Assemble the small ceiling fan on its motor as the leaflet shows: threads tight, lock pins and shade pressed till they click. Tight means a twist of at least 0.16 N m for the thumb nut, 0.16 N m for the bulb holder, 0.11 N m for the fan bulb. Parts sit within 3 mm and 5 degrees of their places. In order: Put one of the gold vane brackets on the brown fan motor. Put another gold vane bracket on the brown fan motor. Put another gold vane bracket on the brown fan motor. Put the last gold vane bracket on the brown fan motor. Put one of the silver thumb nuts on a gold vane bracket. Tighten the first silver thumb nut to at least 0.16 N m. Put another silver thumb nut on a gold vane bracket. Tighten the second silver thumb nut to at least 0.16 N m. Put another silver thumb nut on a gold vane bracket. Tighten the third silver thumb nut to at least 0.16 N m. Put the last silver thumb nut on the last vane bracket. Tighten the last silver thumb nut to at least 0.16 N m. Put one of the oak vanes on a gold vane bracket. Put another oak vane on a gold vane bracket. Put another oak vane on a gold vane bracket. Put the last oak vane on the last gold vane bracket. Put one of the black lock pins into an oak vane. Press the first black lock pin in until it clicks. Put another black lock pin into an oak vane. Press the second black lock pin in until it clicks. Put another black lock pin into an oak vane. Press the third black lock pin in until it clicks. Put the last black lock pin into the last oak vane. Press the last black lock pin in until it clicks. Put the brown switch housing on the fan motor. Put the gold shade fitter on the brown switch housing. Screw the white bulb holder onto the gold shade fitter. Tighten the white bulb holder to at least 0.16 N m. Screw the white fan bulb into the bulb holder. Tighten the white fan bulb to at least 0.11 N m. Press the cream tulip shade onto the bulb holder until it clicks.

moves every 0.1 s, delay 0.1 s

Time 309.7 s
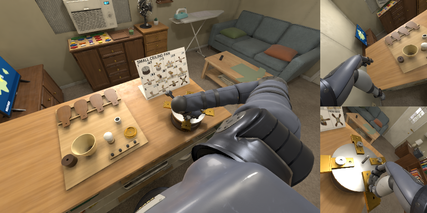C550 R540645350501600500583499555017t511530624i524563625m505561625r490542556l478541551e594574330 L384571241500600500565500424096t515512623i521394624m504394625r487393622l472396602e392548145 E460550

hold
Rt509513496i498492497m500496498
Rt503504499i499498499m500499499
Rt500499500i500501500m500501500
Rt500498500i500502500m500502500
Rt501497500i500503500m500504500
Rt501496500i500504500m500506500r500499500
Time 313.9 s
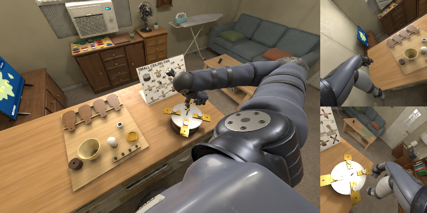C550 R540616350500600500584499554036t515521624i524572625m506572625r490540566l479539560e597558332 L384571240500600500565500424096t515512623i521394624m504394625r487393622l472396602e392548145 E460550

hold
B500500501
B500500507
B500500518
B500500531
L499501498 B500500542
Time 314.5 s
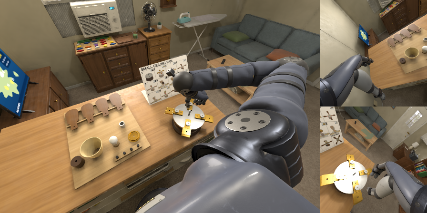C550 R540616350500600500584500554036t515521624i524572625m506572625r490540566l479539560e598558330 L384571240500600500565500424096t515512623i521394624m504394625r487393622l472396602e391548146 E460550

R498500499 B500500551
B500500559
R499501500 L500501499 B500500566
B500500572
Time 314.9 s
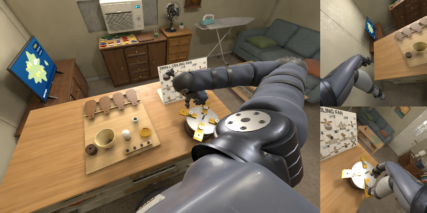C550 R540616350500600500584499554036t515521624i524572625m506572625r490540566l479539560e599558329 L384571240500600500565500424096t515512623i521394624m504394625r487393622l472396602e390548148 E460550

R500501500 B500500576
L500501499 B500500578
B500500578
B500500577
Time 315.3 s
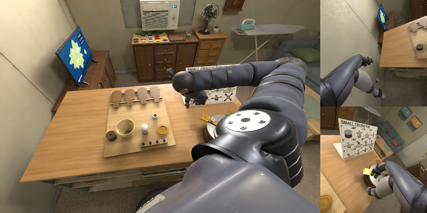C550 R539616350500600500584499554036t515521624i524572625m506572625r490540566l479539560e600558329 L384571240500600500565500424096t515512623i521394624m504394625r487393622l472396602e390548148 E460550

B500500575
B500500570
B500500563
B500500555
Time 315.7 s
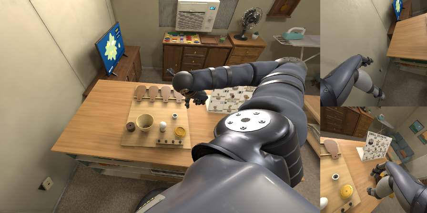C550 R540616350501600500584499554036t515521624i524572625m506572625r490540566l479539560e599558330 L384571240500600500565500424096t515512623i521394624m504394625r487393622l472396602e391548147 E460550

B501500547
R501501500 L501501501 B501500537
B500500526
B500500514
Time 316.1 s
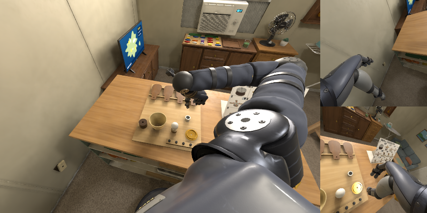C550 R540616350501600500584499554036t515521624i524572625m506572625r490540566l479539560e598558331 L384571240500600500565500424096t515512623i521394624m504394625r487393622l472396602e392548146 E460550

R502501500 L501501501
hold
hold
hold
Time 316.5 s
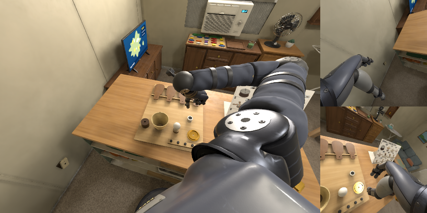C550 R540616350500600500584499554036t515521624i524572625m506572625r490540566l479539560e596558332 L384571240500600500565500424096t515512623i521394624m504394625r487393622l472396602e392548145 E460550

hold
R500501499
hold
hold
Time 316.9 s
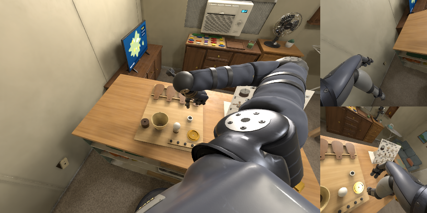C550 R540616350500600500584499554036t515521624i524572625m506572625r490540566l479539560e597558332 L384571240500600500565500424096t515512623i521394624m504394625r487393622l472396602e392548145 E460550

hold
R502505501491494498500
R503509502482487497500
R503509503478483497500
R504508503477482499500
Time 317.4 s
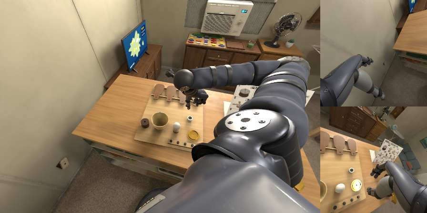C550 R541618350504599487579505561036t515521624i524572625m506572625r490540566l479539560e597557331 L384571240500600500565500424096t515512623i521394624m504394625r487393622l472396602e392548145 E460550

R504507503476481501500
R504506504477480502500
R504504505479480504500
R504503506481480507500
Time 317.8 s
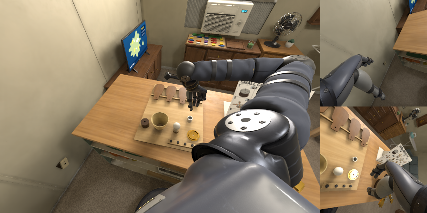C550 R543620350512589456559529575036t515521624i524572625m506572625r490540566l479539560e598556330 L384571240500600500565500424096t515512623i521394624m504394625r487393622l472396602e392548145 E460550

R504501507482480509500
R504500507484481509500
R504499509486481510500
R504499510488481512500
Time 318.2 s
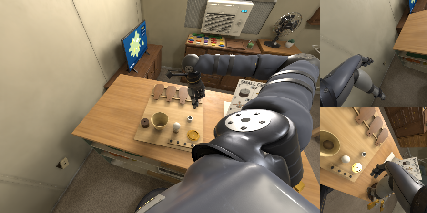C550 R544620352518576438531556577036t515521624i524572625m506572625r490540566l479539560e600554329 L384571240500600500565500424096t515512623i521394624m504394625r487393622l472396602e392548145 E460550

R505498511490481513500
R505497512492481514500
R506497514494481515500
R507497516496481515500
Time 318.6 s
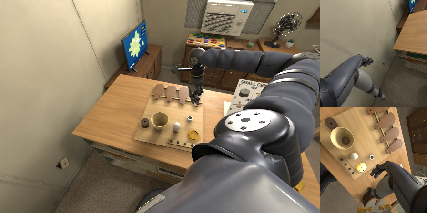C550 R546618357523569432497571571036t515521624i524572625m506572625r490540566l479539560e601552327 L384571240500600500565500424096t515512623i521394624m504394625r487393622l472396602e392548145 E460550

R507497517498480516500
R507496518499480516500
R509496521502481516500
R510496523505481517500
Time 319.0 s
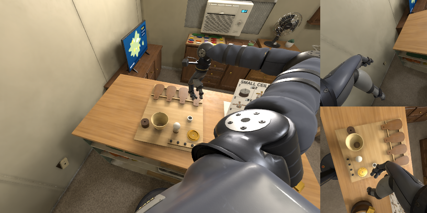C550 R549617365526572436461569561036t515521624i524572625m506572625r490540566l479539560e602550326 L384571240500600500565500424096t515512623i521394624m504394625r487393622l472396602e392548145 E460550

R511496524507480517500
R513495526510480517500
R516494529513480517500
R518494532516480516500
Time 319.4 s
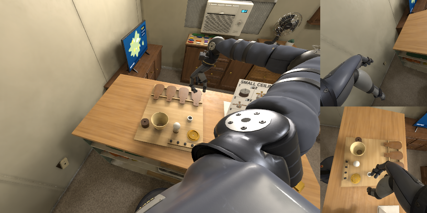C550 R554615376523584451429549551036t515521624i524572625m506572625r490540566l479539560e604549324 L384571240500600500565500424096t515512623i521394624m504394625r487393622l472396602e392548145 E460550

R519493534520481514500
R522492535522482512500
R525490535524483510500
R526490535525485508500
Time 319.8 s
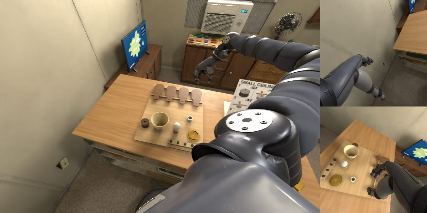C550 R562612392513598482409519537036t515521624i524572625m506572625r490540566l479539560e605547322 L384571240500600500565500424096t515512623i521394624m504394625r487393622l472396602e392548145 E460550

R524492529522489505500
R519494521517492503500
R511496512510496501500
hold
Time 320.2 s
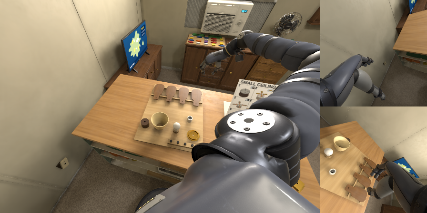C550 R572607406504599515403501523036t515521624i524572625m506572625r490540566l479539560e606546320 L384571240500600500565500424096t515512623i521394624m504394625r487393622l472396602e392548145 E460550

hold
hold
hold
hold
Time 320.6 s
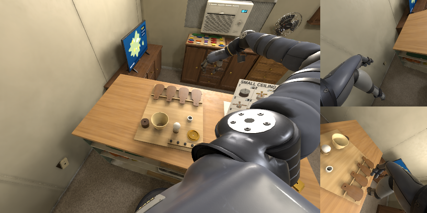C550 R573607407504598518403500523036t515521624i524572625m506572625r490540566l479539560e607546320 L384571240500600500565500424096t515512623i521394624m504394625r487393622l472396602e392548145 E460550

Re502507499
hold
Re502507499
hold
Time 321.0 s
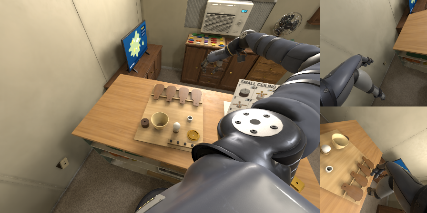C550 R573607407504598518403500523036t515521624i524572625m506572625r490540566l479539560e607548320 L384571240500600500565500424096t515512623i521394624m504394625r487393622l472396602e392548145 E460550

Re501508499 Le500499500
hold
Re501508499 Le499500500
hold
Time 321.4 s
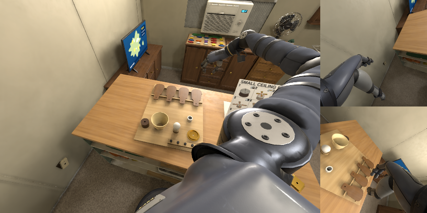C550 R573607407504598518403500523036t515521624i524572625m506572625r490540566l479539560e607551320 L384571240500600500565500424096t515512623i521394624m504394625r487393622l472396602e392548145 E460550

Re500507500 Le499500500
hold
Re500508499 Le499500500
hold
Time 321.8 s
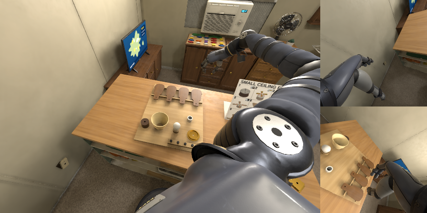C550 R573607407504598518403500523036t515521624i524572625m506572625r490540566l479539560e608553319 L384571240500600500565500424096t515512623i521394624m504394625r487393622l472396602e392548145 E460550

Re499508499
hold
Re499509500 Le499500501
Re499510499
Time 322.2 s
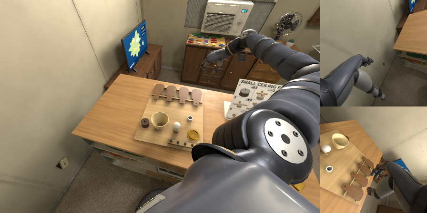C550 R573607407504598518403500523036t515521624i524572625m506572625r490540566l479539560e608556319 L384571240500600500565500424096t515512623i521394624m504394625r487393622l472396602e392548145 E460550

Re499510499
Re499509499
Re499510499
Re498512500
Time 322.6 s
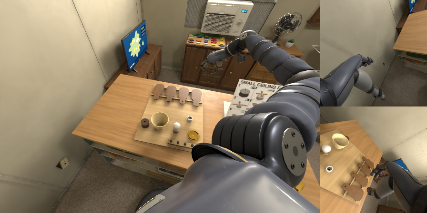C550 R572607407504598518403500523036t515521624i524572625m506572625r490540566l479539560e607561319 L384571240500600500565500424096t515512623i521394624m504394625r487393622l472396602e392548145 E460550

Re497513501
R500500501e497512500
Re498508500
hold
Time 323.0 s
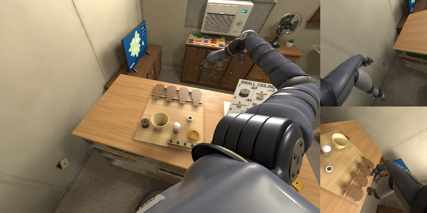C550 R572607407504598518403500522036t515521624i524572625m506572625r490540566l479539560e606566319 L384571240500600500565500424096t515512623i521394624m504394625r487393622l472396602e392547145 E460550

hold
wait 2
L500502500
Re500503500 L500504500e499505501
L500506500e498507501
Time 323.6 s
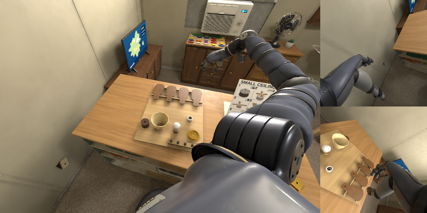C550 R573607407504598518403500522036t515521624i524572625m506572625r490540566l479539560e606567319 L384571240500600500565500424096t515512623i521394624m504394625r487393622l472396602e392547145 E460550

R500500500e500506500 L500507500e499509501
Re500506501 L500509500e499507500
Re500508501 L500511499e500510500
L500512499e499511500
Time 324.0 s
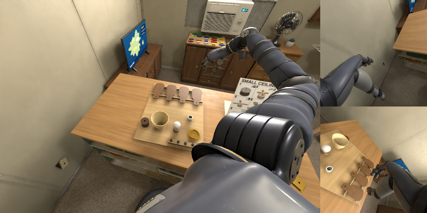C550 R573604407504598518403500523036t515521624i524572625m506572625r490540566l479539560e606566320 L384571241500600500565500424096t515512623i521394624m504394625r487393622l472396602e392548145 E460550

Re499510501 L500514500e499514501
Re499511502 L500514500e499514501
Re499512502 L500516500e499516501
Re499512503 L500518500e500517500
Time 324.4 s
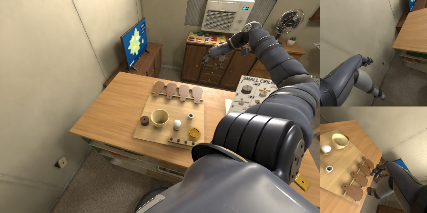C550 R572599407504598518403500522036t515521624i524572625m506572625r490540566l479539560e606565320 L384571240500600500565500424096t515512623i521394624m504394625r487393622l472396602e392548145 E460550

Re499513503 L500519500e500518500
Re498513503 L500520499e499520500
Re498513504 L499520500e499521501
Re498513504 L500521500e499521501
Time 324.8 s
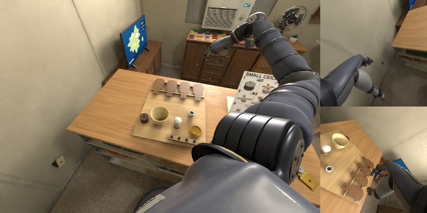C550 R573591407504598518403500522036t515521624i524572625m506572625r490540566l479539560e605563322 L384571240500600500565500424096t515512623i521394624m504394625r487393622l472396602e392548145 E460550

Re498513504 L500523500e500522500
Re497513505 L500523500e500522500
R500500500e497513505 L500523500e499523500
Re497513505 L500523500e499524500
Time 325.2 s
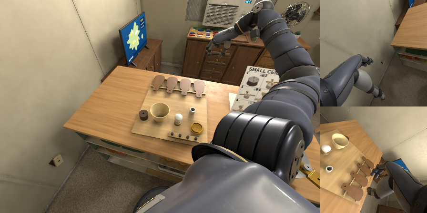C550 R573581407504598518403500522036t515521624i524572625m506572625r490540566l479539560e604559323 L384571240500600500565500424096t515512623i521394624m504394625r487393622l472396602e392547145 E460550

Re496512505 L500524499e499524500
Re496511505 L500524499e500523500
Re496510505 L500524500e500522500
Re496510505 L500524500e500521500
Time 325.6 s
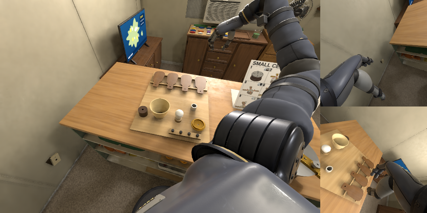C550 R573571407504598518403500522036t515521624i524572625m506572625r490540566l479539560e603555326 L384571240500600500565500424096t515512623i521394624m504394625r487393622l472396602e392548145 E460550

Re496510505 L500524500e500521500
Re496509504 L500524500e500522500
Re496508504 L500523500e500522500
Re495508504 L500522500e500521500
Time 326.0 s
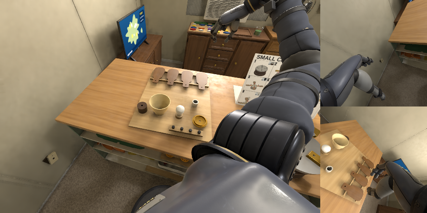C550 R573562407504598518403500522036t515521624i524572625m506572625r490540566l479539560e601550327 L384572240500600500565500424096t515512623i521394624m504394625r487393622l472396602e392548144 E460550

Re495508504 L500521500e499522501
Re495507504 L500520500e499522501
Re495506503 L500519500e499520501
Re495505503 L500519500e500517500
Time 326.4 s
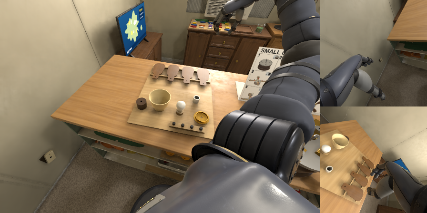C550 R573553407504598518403500522036t515521624i524572625m506572625r490540566l479539560e599544329 L384572241500600500565500424096t515512623i521394624m504394625r487393622l472396602e392548145 E460550

R500502499e495504502 L500517499e500515500
Re495504502 L500516499e500517501
Re495504502 L500515500e499516501
Re495502502 L500513500e499513501
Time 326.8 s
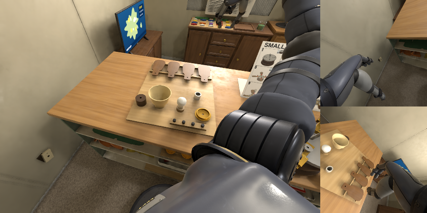C550 R573546407504598518403500522036t515521624i524572625m506572625r490540566l479539560e597539330 L384572240500600500565500424096t515512623i521394624m504394625r487393622l472396602e392548145 E460550

Re496502502 L500511500e500510500
Re496502501 L500510500e500509500
R500502500 L500509500e500507500
L500507500e500506500
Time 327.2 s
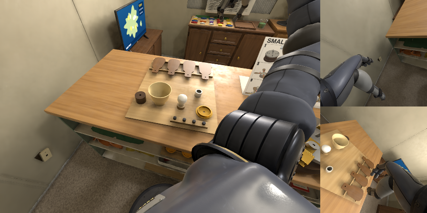C550 R573541407504598518403500522036t515521624i524572625m506572625r490540566l479539560e595536331 L384571241500600500565500424096t515512623i521394624m504394625r487393622l472396602e392548145 E460550

L500504500e500504500
L500504500
hold
hold
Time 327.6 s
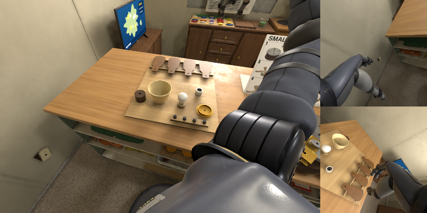C550 R572539407504598518403500522036t515521624i524572625m506572625r490540566l479539560e594534331 L384571241500600500565500424096t515512623i521394624m504394625r487393622l472396602e392548145 E460550

L500501499
hold
hold
R500514505t500492500i500509500m500509500
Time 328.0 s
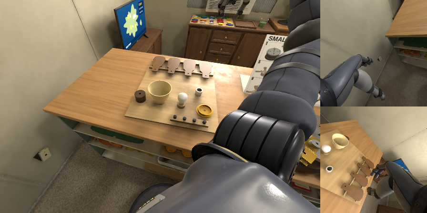C550 R572539407504598518403500522036t515521624i524572625m506572625r490540566l479539560e594534331 L384571240500600500565500424096t515512623i521394624m504394625r487393622l472396602e392548145 E460550

R501529510t500483500i500517500m500517500
R501543513500499500500t500476500i500523500m500524500
R501552515t500481500i500518500
R501556516
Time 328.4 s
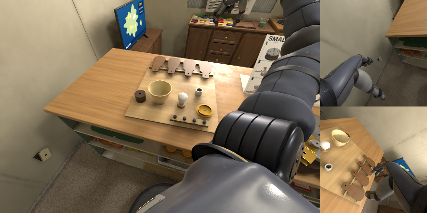C550 R573550411504598518402500522068t515506625i524589626m506589626r490540566l479539560e595539332 L384571240500600500565500424096t515512623i521394624m504394625r487393622l472396602e392548145 E460550

R501556516
R501556515501499500500
R501556515
R501556515
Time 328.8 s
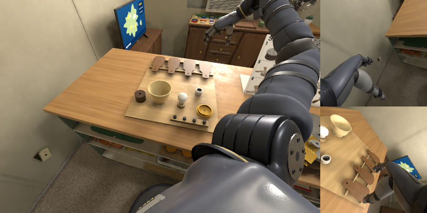C550 R573574417504598518402501521088t515495624i524598625m506598625r490540566l479539560e596545332 L384571240500600500565500424096t515512623i521394624m504394625r487393622l472396602e392548145 E460550

R501556516
R500556515
R500554514
R500545512
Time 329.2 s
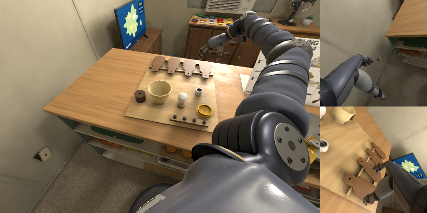C550 R573598424504598518402501521088t515495624i524598625m506598625r490540566l479539560e592548336 L384571240500600500565500424096t515512623i521394624m504394625r487393622l472396602e392548145 E460550

R500533508501499500500
R500518504
hold
hold
